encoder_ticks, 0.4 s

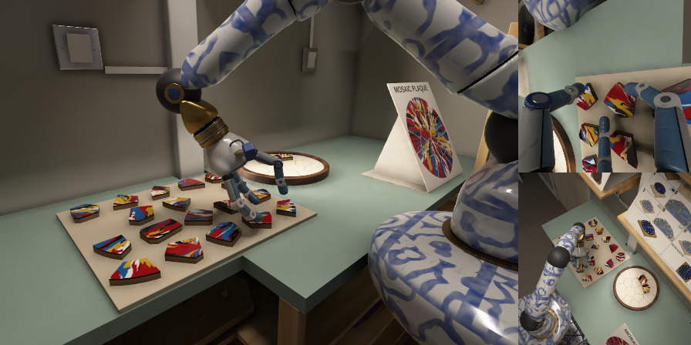R joints -17 44 22 89 -23 86 -3, 408 162 55, -37 -45 -81, 52 62 -58, 66, tips 0 -41 146, 36 21 147, -36 20 146. Torso joints 522. Base. Camera 28 541 294, 68 -66 -32, -69 -72 1
1856,2553,2301,3064,1789,3026,2018,66,0,-41,146,36,21,147,-36,20,146,522,0,0,2048

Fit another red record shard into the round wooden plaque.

1854,2557,2303,3065,1791,3026,2019,67,0,-41,146,36,21,147,-36,20,146,522,0,0,2048
